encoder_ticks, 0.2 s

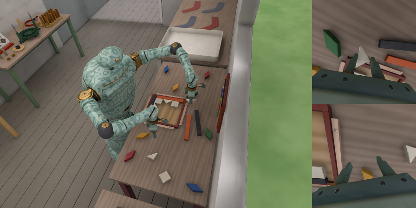R joints 108 26 -100 100 122 -97 67, 503 -83 58, 0 0 -100, 60 -80 -1, 72. L joints 120 45 -118 90 128 -89 94, 568 285 71, 0 0 -100, 46 -89 0, 37. Torso joints 218. Base. Camera 1086 -679 1242, -45 50 -74, 80 59 -9
3274,2339,905,3189,3433,948,2806,72,3416,2562,709,3075,3504,1040,3120,37,218,0,0,2048

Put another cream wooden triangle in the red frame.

3252,2392,930,3114,3439,911,2624,72,3400,2557,740,3119,3494,1020,2968,31,219,0,0,2048
